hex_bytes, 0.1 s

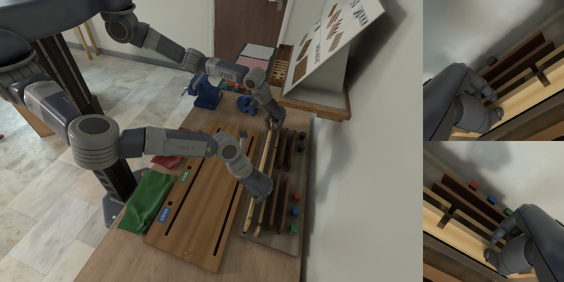R 153 619 332, 0 100 0, 94 0 -35, 0, tips 15 38 123, 16 56 124, 6 45 63, -10 43 56, -22 42 51. L 268 618 644, 0 100 0, -94 0 35, 0, tips 16 -38 123, 17 -56 125, 6 -45 63, -10 -43 56, -22 -42 51. Base. Camera 720, 1 74 68, 100 -1 0

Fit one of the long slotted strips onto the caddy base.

7FA7FB7DE800800800FE78008008008008008008008008008008008008008008008068017DF800800800FFF800800800800800800800800800800800800800800800800800800
